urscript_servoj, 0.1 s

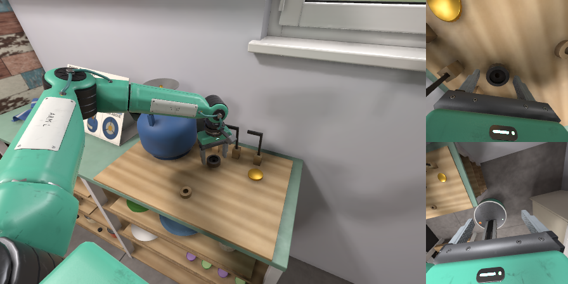R joints 145 40 -114 100 -48 98 -126, 489 -208 434, 0 0 -100, 0 -100 0, 110. L joints 102 48 -116 94 -83 73 97, 623 307 55, -1 0 -100, -81 59 1, 78. Torso joints 566. Base. Head 29 38. Camera 131 42 569, 69 38 -62, 48 -88 0
servoj([2.5308, 0.7066, -1.9839, 1.7541, -0.8432, 1.7081, -2.1948]) # right
rq_move(0) # right
servoj([1.7729, 0.8331, -2.0183, 1.6366, -1.4493, 1.2713, 1.6917]) # left
rq_move(75) # left
set_torso([0.566])
set_base([0.000, 0.000, 0.0000])
set_head([0.5007, 0.6627])

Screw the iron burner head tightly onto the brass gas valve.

servoj([2.5316, 0.7076, -1.9837, 1.7556, -0.8429, 1.7081, -2.1940]) # right
servoj([1.7463, 0.8289, -2.0233, 1.6311, -1.4677, 1.2450, 1.6958]) # left
set_base([0.000, 0.000, 0.0005])
